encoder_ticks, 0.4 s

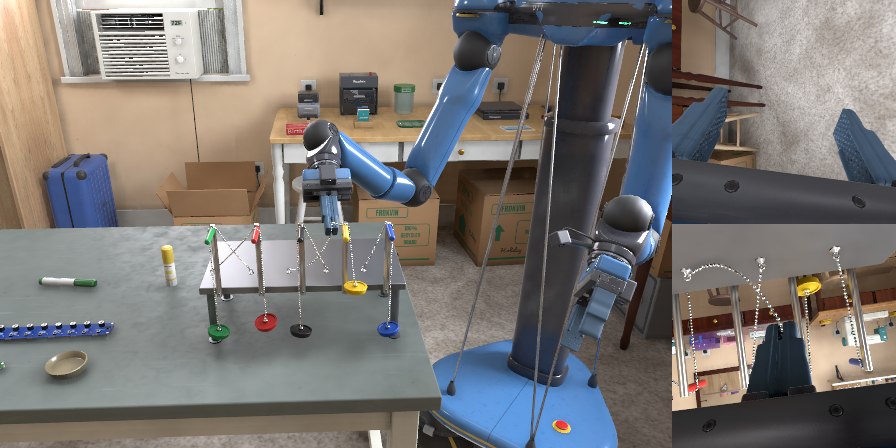R joints 16 25 103 47 -93 -45, 650 -213 219, 57 60 -56, -72 69 -1, 2. L joints 4 4 122 3 -76 106, 591 239 138, 77 0 -64, -61 -34 -72, 94. Torso joints 584. Camera 1375 388 636, -71 -58 -40, -63 78 0
2235,2338,3222,2585,990,1540,2,2095,2091,3432,2087,1188,3257,94,584

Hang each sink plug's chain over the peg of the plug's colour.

2202,2377,3180,2566,1009,1555,0,2095,2091,3432,2087,1188,3257,94,584
